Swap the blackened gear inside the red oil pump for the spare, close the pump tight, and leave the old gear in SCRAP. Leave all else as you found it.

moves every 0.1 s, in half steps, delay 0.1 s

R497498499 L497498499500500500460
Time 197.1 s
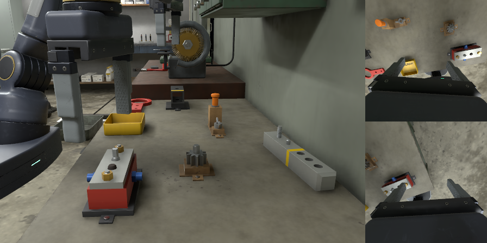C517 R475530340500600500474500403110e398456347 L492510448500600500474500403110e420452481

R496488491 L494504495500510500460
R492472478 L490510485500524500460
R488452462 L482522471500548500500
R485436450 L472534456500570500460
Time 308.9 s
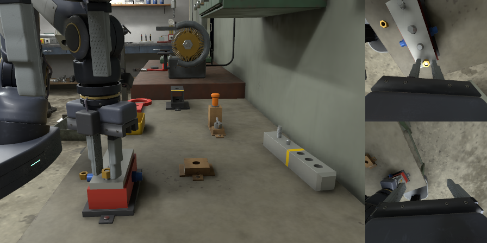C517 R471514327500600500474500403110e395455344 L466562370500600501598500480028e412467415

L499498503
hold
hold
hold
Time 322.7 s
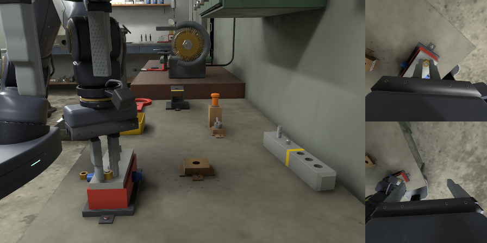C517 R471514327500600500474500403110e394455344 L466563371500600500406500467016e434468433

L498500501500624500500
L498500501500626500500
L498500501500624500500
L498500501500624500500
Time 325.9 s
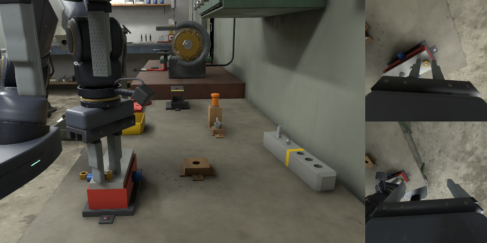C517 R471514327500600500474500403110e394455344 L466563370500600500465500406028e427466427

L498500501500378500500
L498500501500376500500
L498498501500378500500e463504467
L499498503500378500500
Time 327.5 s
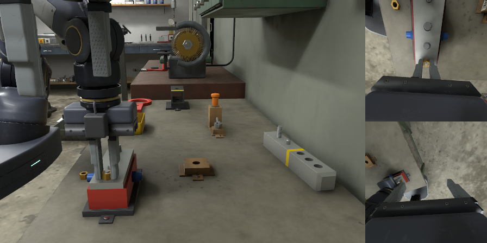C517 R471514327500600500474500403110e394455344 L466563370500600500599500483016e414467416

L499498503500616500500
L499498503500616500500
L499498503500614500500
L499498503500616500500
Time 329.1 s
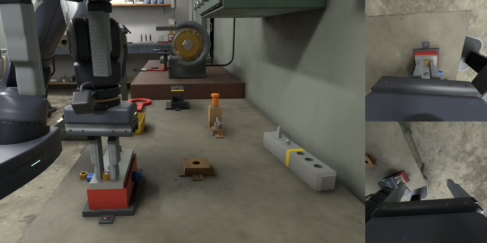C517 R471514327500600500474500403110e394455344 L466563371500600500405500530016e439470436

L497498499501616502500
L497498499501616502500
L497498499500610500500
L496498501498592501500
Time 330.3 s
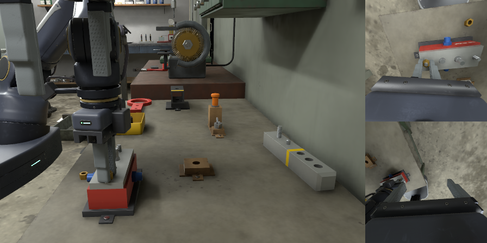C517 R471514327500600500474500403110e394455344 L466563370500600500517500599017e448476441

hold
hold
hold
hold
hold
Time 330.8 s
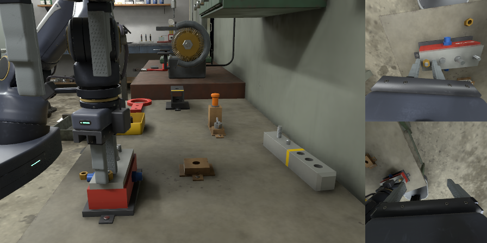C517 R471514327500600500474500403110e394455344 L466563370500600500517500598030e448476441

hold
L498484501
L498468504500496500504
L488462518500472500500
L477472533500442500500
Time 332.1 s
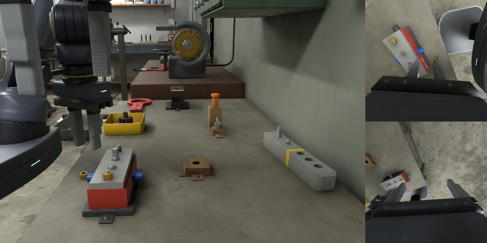C517 R471514327500600500474500403110e395455344 L450557394501600500406501535034e428456457

L467532547501400502500
L477550533500402500500
L483558521500410500500
L491554511500420500500e494504456
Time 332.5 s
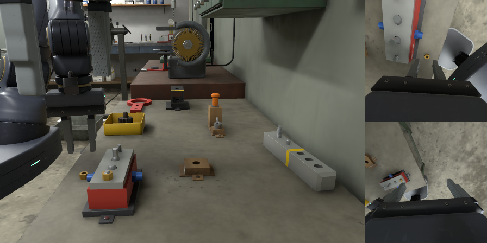C517 R471514327500600500474500403110e395456344 L445566402500600500406500467034e424453455

L496542505500448500500
L498532504500472500500
L498516501
L498506501500498500500
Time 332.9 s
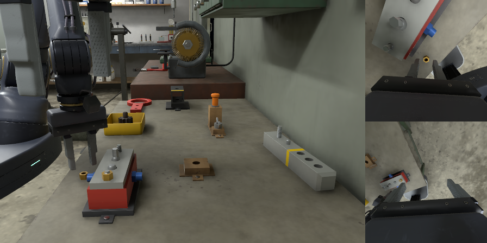C517 R471514327500600500474500403110e395455344 L444573402500600500417500444034e424455449

hold
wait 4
L498512501500500500494
L498524501
L498530504
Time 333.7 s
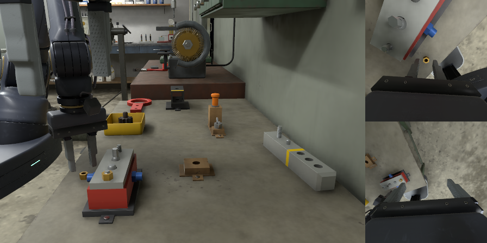C517 R471514327500600500474500403110e395455344 L444575402500600500417500444034e425456447

L498524501
L497514502
hold
hold
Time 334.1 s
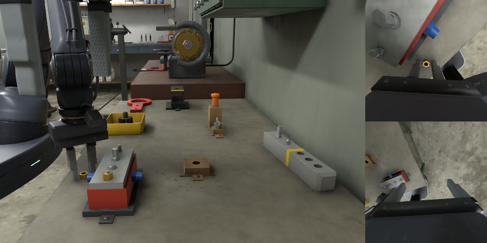C517 R471514327500600500474500403110e395455344 L444579402500600500417500444028e426457445

L498498501500500500472
hold
hold
hold
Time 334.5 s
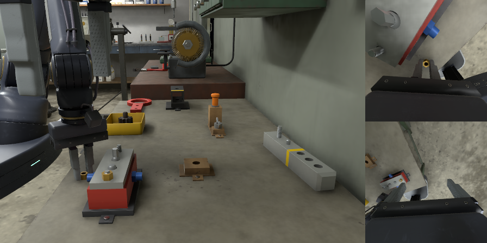C517 R471514327500600500474500403110e395455344 L444579402500600500417500444016e426457445

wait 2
L500482500499488498500
L500466500499472498500
L501452502500442500500
L502446503500414500500
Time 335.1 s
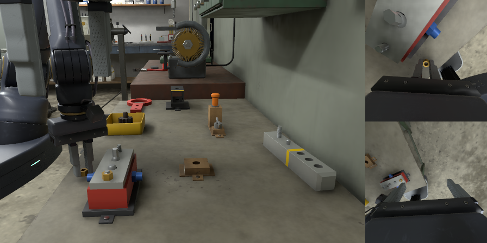C517 R471514327500600500474500403110e395455344 L444573402500600500430500428016e422454447

L503440501500398500500
L507438500500392500500
L513440501500390500500
L520446501500392500500
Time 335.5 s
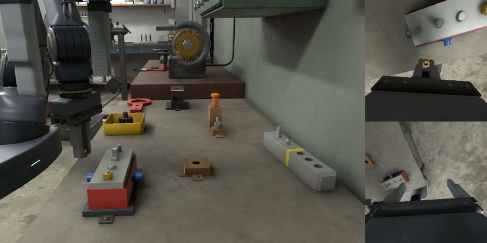C517 R471514327500600500474500403110e395455344 L446563402500600500487500401016e413450450

L533454502500390500500
L543468502500394500500
L552482501500394500500
L556494500500392500500
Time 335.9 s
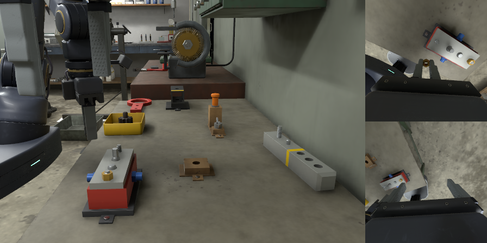C517 R471514327500600500474500403110e395455344 L453554402500600500560500420016e409450447

L556504503502396499500
L548510503501406497500
L531516503499432498500
L516520501499460498500
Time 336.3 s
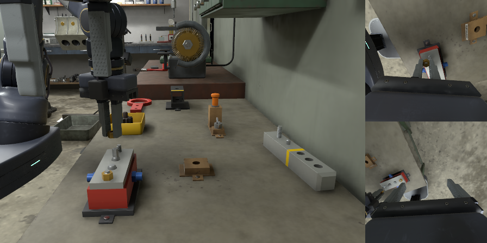C517 R471514327500600500474500403110e395455344 L464556402500600500598500481016e410453438

L504516502500482500500
hold
hold
hold
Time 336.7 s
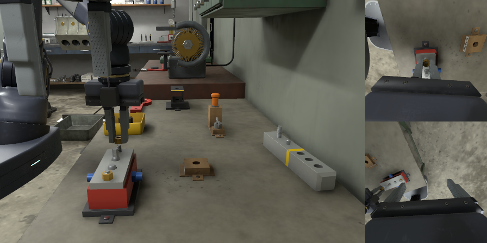C517 R471514327500600500474500403110e394455344 L465558402500600500599500489016e411454436

L498498501
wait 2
L498506501
L498514501
L498518501
L498516501
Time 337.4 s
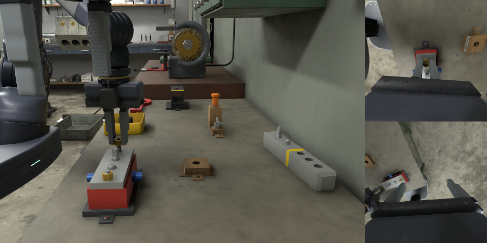C517 R471514327500600500474500403110e395455344 L465560402500600500599500489016e412454435

hold
hold
L498500501
hold
L498500501500508500500
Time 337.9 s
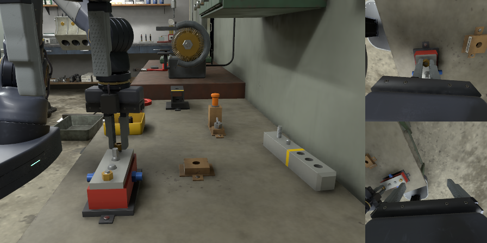C517 R471514327500600500474500403110e395455344 L465562402500600500599500489016e412455435

L498500501500546500500
L498500501500588500500
L498500501500612500500
L498500501500616500500
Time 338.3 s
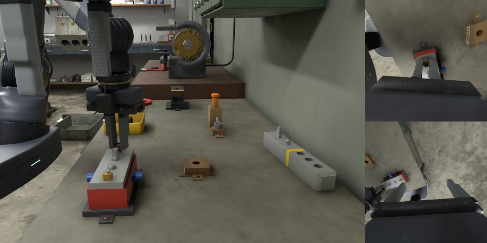C517 R471514327500600500474500403110e395455344 L465562402500600500587500450016e416454439

L498500501500616500500
L498500501500616500500
L498500501500616500500
L500500500500616500500
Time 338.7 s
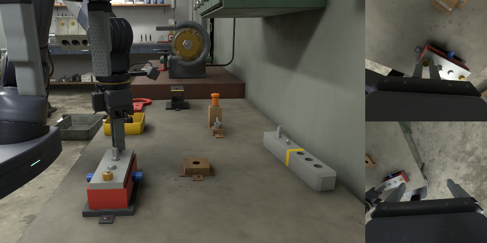C517 R471514327500600500474500403110e395455344 L465562402500600500523500403016e422454446

L500500500500618500500
L500500500500616500500
L500500500500616500500
L500500500500618500500
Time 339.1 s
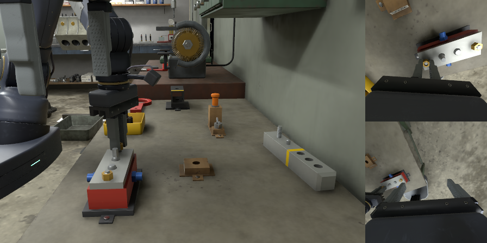C517 R471514328500600500474500403110e395455344 L465562402500600500435500424016e427456453

L499500498500616500500
L499500498500618500500
L499500498500618500500
L499500498500618500500
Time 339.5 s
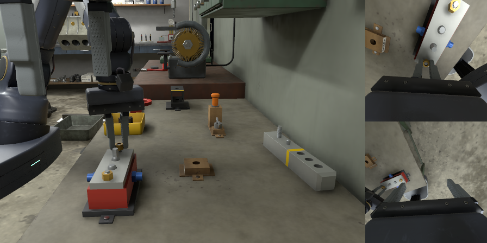C517 R471514328500600500474500403110e395455344 L465562403500600500400500495016e432458458

L497500499500618500500
L497500499500616500500
L497500499500618500500
L497500499500616500500
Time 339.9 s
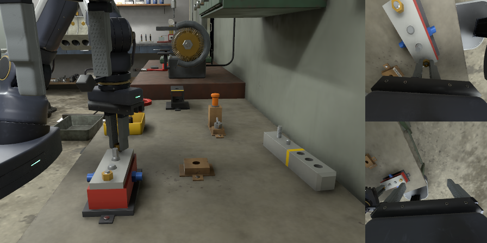C517 R471514328500600500474500403110e394455344 L465562403500600500429500570016e437461463

L497500499500616500500
L497500499500618500500
L497500499500616500500
L497500499500612500512
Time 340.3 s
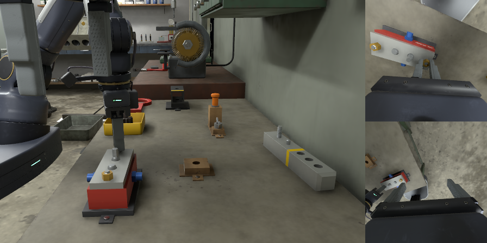C517 R471514328500600500474500403110e394455344 L465562402500600500492500600016e442464467

L497500499500574500500
hold
hold
L498500501500492500500
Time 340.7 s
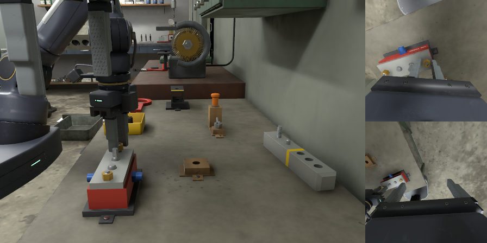C517 R471514327500600500474500403110e394455344 L465562402500600500535500594028e444466468

L498500501500452500500
L498500501500406500500
L498498501500382500500
L498498501500376500500
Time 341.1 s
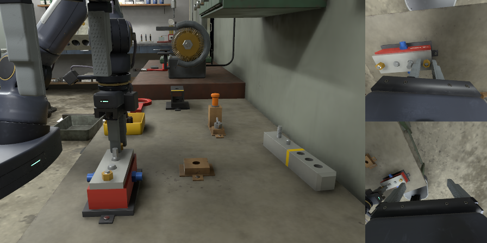C517 R471514327500600500474500403110e394455344 L465562402500600500482500598028e441464465

L499498503500376500500
L498498501500376500500
L498498501500378500500
L498498501500378500500
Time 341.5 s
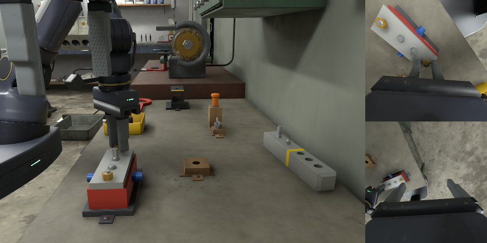C517 R471514328500600500474500403110e394455344 L465562402500600500419500558028e436460461

L499498503500378500500
L498498501500376500500
L498498501500376500500e472486466
L498498501500378500500
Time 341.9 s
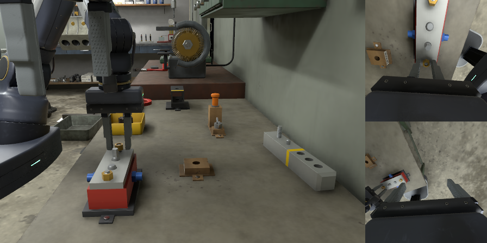C517 R471514328500600500474500403110e395455344 L465562402500600500403500475028e431457456

L498498501500376500500
L498500501500378500500
L498500501500376500500
L498500501500374500500
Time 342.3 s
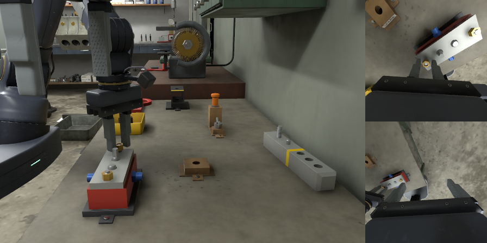C517 R471514327500600500474500403110e395455344 L465562402500600500456500410028e425455450

L498498501500376500500
L499498503500378500500
L499498503500378500500
L498500501500378500500
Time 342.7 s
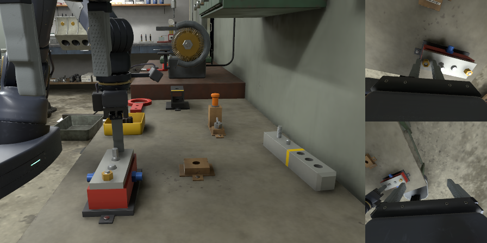C517 R471514327500600500474500403110e395455344 L465562402500600500541500409028e419454443

L498498501500376500500
L498498501500374500500
L498498501500376500500
L498500501500384500472
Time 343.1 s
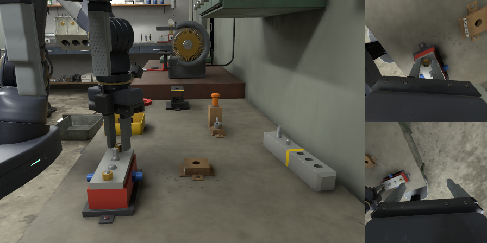C517 R471514327500600500474500403110e395455344 L465562402500600500596500473028e413455435

L498500501500426500500
L498500501502472499500
hold
hold
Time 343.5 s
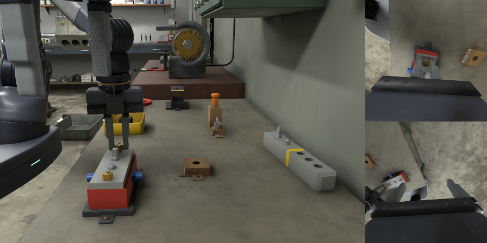C517 R471514327500600500474500403110e395455344 L465562402500600500598500517017e410455432

hold
L499498503500508500500
L499498503500548500500
L499498503500594500500
